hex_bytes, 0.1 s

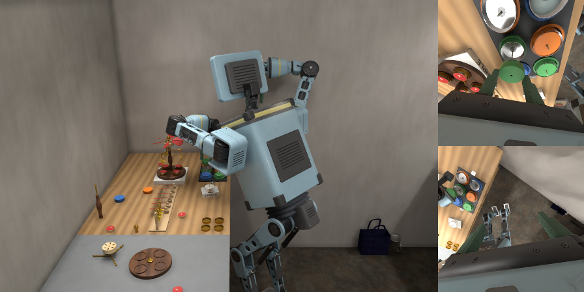R 197 592 2111, 0 100 0, 74 0 68, 110. L -102 882 1962, -19 93 -31, 85 0 -52, 50. Base. Camera 1779, -1 38 93, 100 3 0

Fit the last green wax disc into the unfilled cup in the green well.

8008008008008008000008357F08257FF7F881291B800800800
